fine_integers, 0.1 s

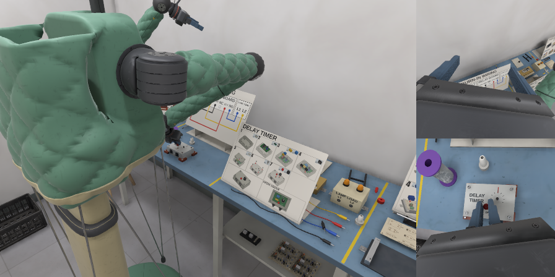R 489 198 79, 56 15 -81, 26 -97 0, 13. L 728 244 656, 74 -45 -51, -56 -82 -9, 110. Base. Camera -373 -815 840, 65 59 -49, 67 -74 -1
48893,19767,7880,-28892,-3836,-9310,1252,72797,24447,65602,24155,-8197,14266,11000,0,0,0

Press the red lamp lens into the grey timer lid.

48894,19722,7671,-28893,-3834,-9312,0,72788,24457,65607,24156,-8208,14277,11000,-13,1,0
